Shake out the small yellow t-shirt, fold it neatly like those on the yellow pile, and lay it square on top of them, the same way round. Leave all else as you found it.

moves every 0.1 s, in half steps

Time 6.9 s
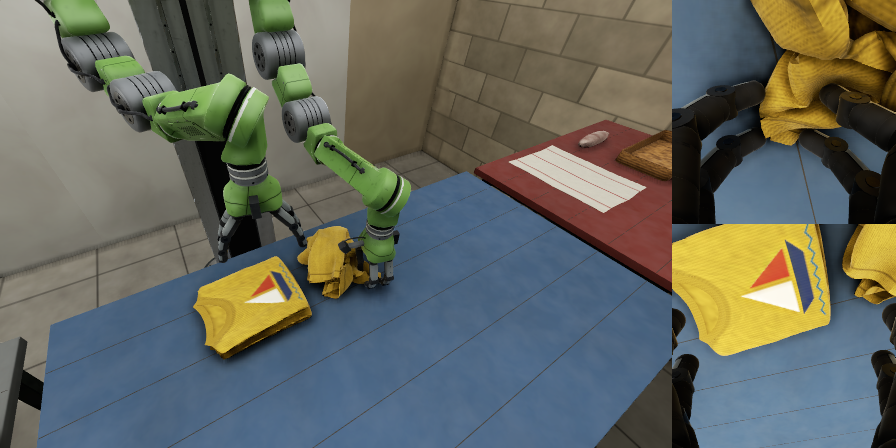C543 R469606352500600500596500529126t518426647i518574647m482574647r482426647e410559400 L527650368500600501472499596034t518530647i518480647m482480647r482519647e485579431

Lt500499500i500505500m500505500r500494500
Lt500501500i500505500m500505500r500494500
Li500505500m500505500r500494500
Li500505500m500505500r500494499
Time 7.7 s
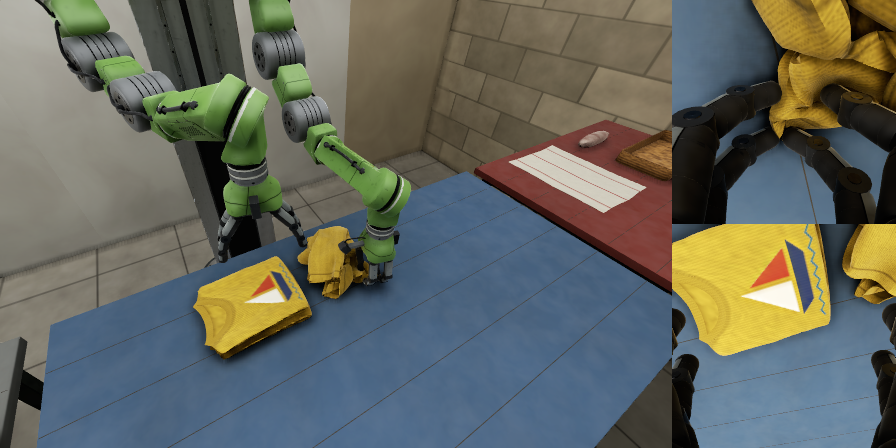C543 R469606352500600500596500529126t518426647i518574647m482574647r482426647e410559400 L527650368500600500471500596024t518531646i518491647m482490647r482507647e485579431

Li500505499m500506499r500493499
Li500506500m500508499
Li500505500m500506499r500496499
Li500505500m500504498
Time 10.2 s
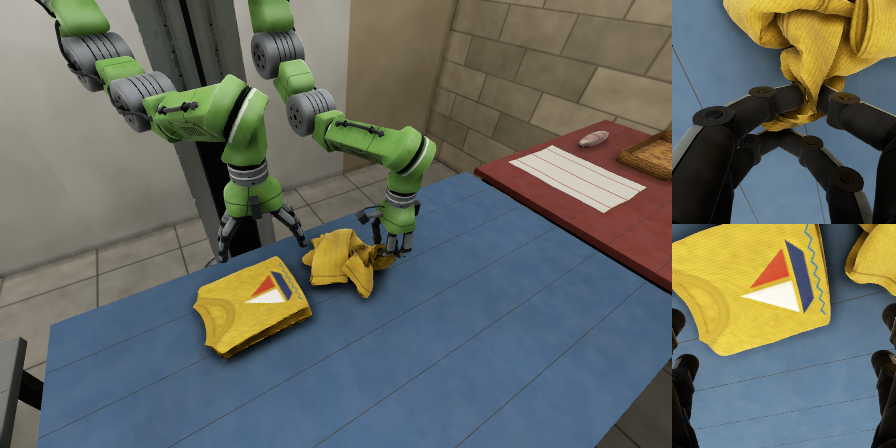C543 R469606352500600500596500529126t518426647i518574647m482574647r482426647e410559400 L536629371500600499471501596001t518523645i518506642m482493648r482502647e488574431

Re500498500 L517432510490500497500e505494509
L517430510488500497500
L517426512488500497500
L515426512488500497500
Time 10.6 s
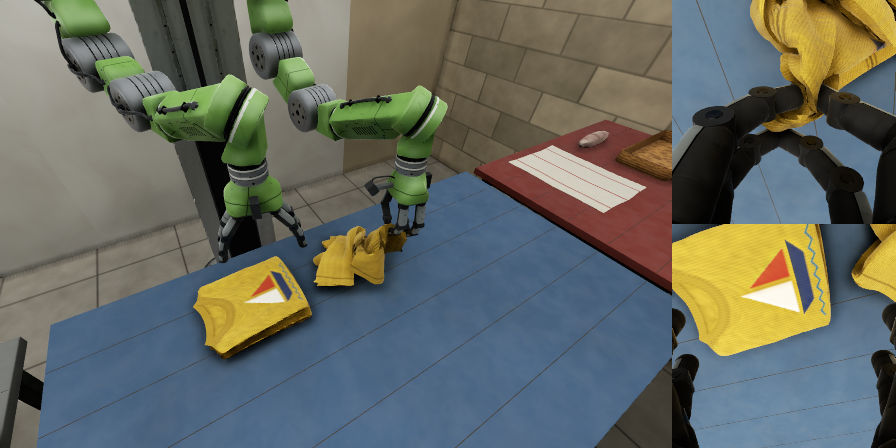C543 R469606352500600500596500529126t518426647i518574647m482574647r482426647e410558400 L540614372503599490472510595001t518523645i518506642m482493648r482502647e489572434

L515424512488500497500
L513424510488500497500
L513424510488500497500
L509422509488500497500
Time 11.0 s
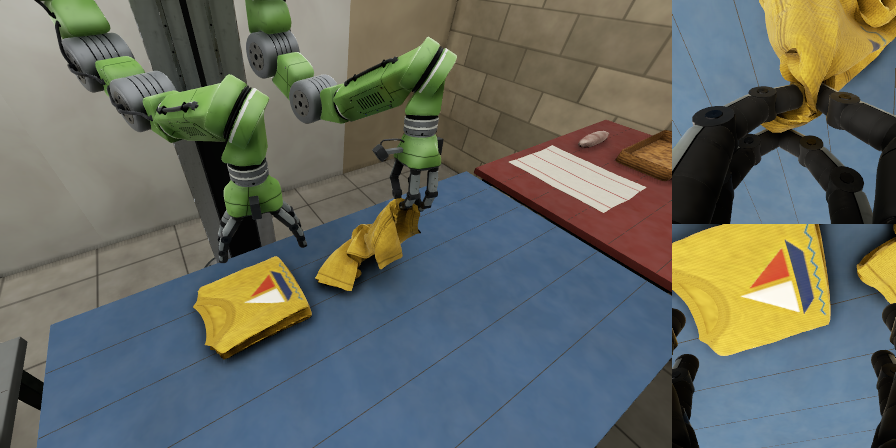C543 R469606352500600500596500529126t518426647i518574647m482574647r482426647e410558400 L544597374506598481472520594001t518523645i518506642m482493648r482502647e490567436

L507422509488500497500
L505424507484500496500
L506424505480500496500
L506424505479500494500
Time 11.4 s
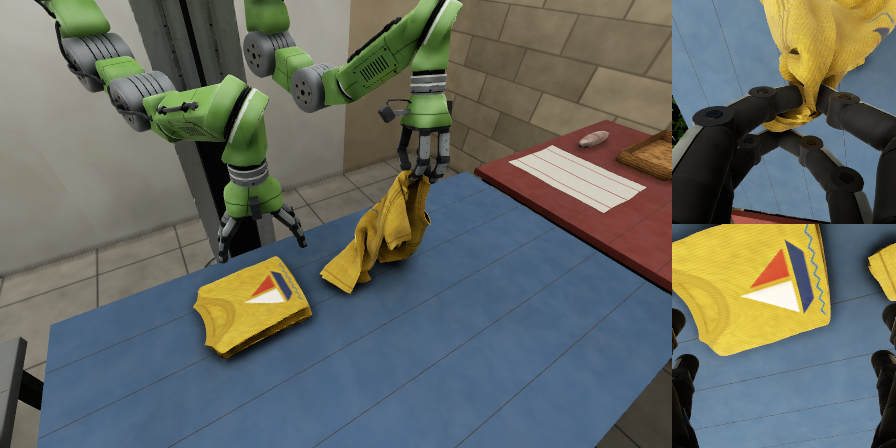C543 R469606352500600500596500529126t518426647i518574647m482574647r482426647e410558400 L546580375509595470473532591001t518523645i518506642m482493648r482502647e491561437

L504426504477500493500
L502428504477500493500
L502428502479500494500
L504430500479500494500
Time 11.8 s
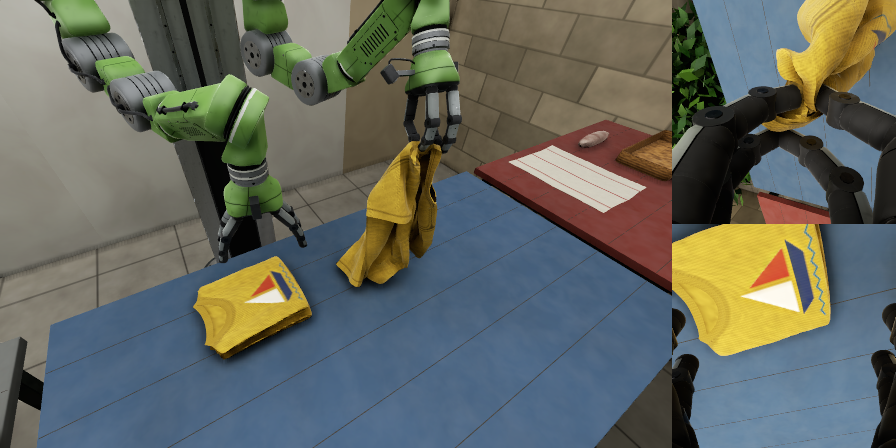C543 R469606352500600500596500529126t518426647i518574647m482574647r482426647e410558400 L547563375514588454475548584001t518523645i518506642m482493648r482502647e492558440

L502434500479500494500
L502436500481500494500
L500440500481500494500
L500444500481500494500
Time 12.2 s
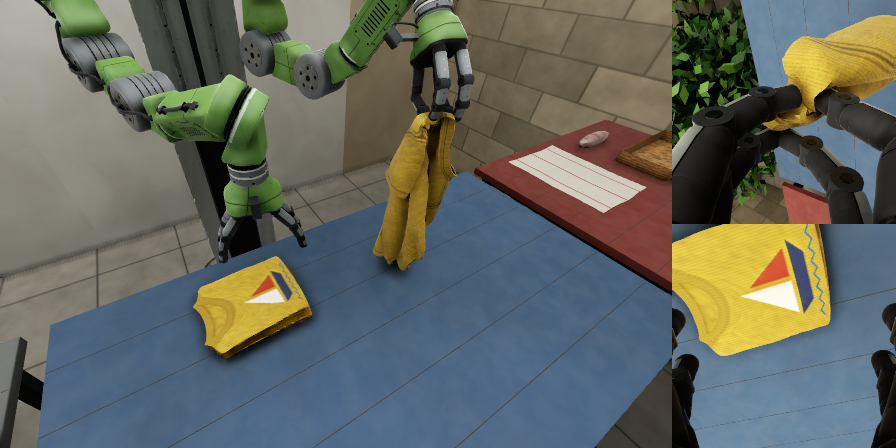C543 R469606352500600500596500529126t518426647i518574647m482574647r482426647e410558400 L548549374518579442477561576001t518523645i518506642m482493648r482502647e493555441

L500448500482500496500
L500450500484500496500
L500458500486500496500
L498476500
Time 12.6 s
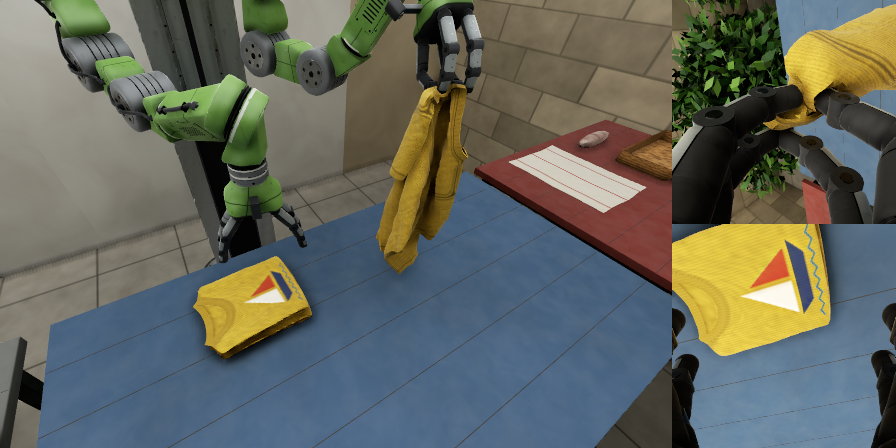C543 R469606352500600500596500529126t518426647i518574647m482574647r482426647e410558400 L548538373520572433479570568001t518523645i518506642m482493648r482502647e495553442

hold
hold
hold
hold
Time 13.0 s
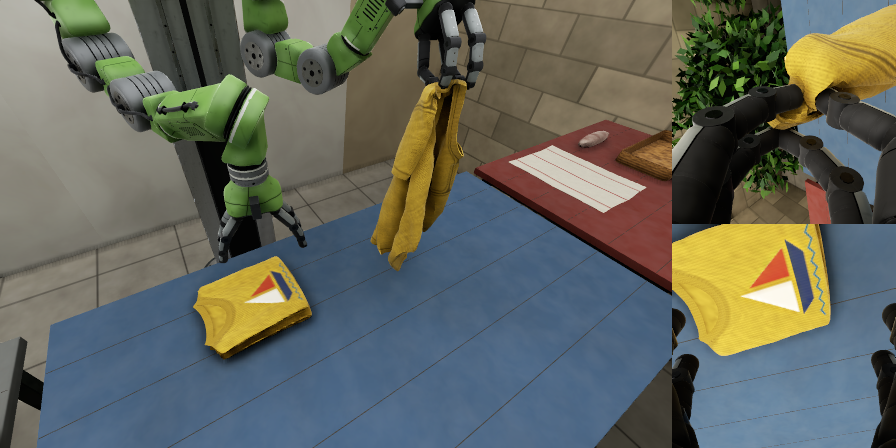C543 R469606352500600500596500529126t518426647i518574647m482574647r482426647e410558400 L548537373520571432479570568001t518523645i518506642m482493648r482502647e495553442

hold
L496500504
Le504510496
L496500504
